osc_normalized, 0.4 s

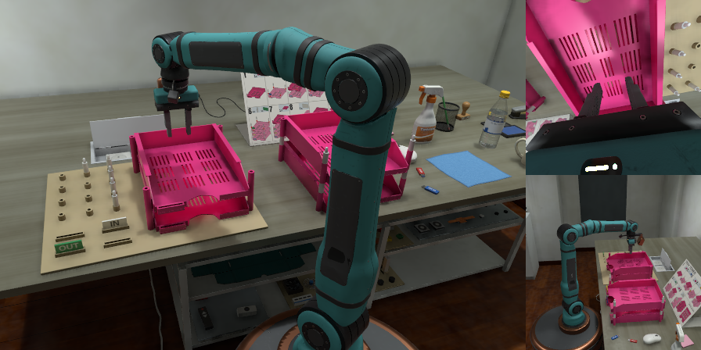R 587 196 202, 0 -1 -100, 14 99 -1, 42. Camera -483 514 734, 75 -41 -52, -46 -89 4

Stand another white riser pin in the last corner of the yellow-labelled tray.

[0.365, 0.470, -0.093, 0.000, 0.000, 0.000, 0.24]
